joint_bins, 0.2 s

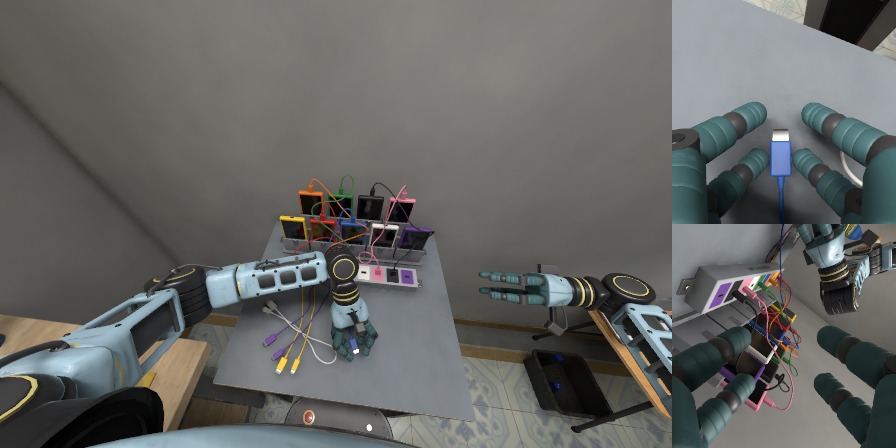R joints -1 54 0 80 132 -92 -134, 410 -310 150, 9 97 -21, -58 22 78, 41, tips 19 -29 131, 19 29 131, -19 29 131, -19 -29 131. L joints 46 22 -77 96 84 -87 3, 273 -19 26, -52 -23 -82, -40 91 0, 21, tips 19 19 131, 19 -19 131, -19 -18 132, -19 14 132. Torso joints 743. Base. Camera 131 8 622, 66 9 -75, 13 -99 0

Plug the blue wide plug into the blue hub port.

128 128 128 128 128 128 128 94 128 128 128 128 128 128 128 128 128 128 128 128 129 128 129 130 129 127 129 47 128 128 128 128 129 128 128 127 128 128 129 128 128 128 128 128
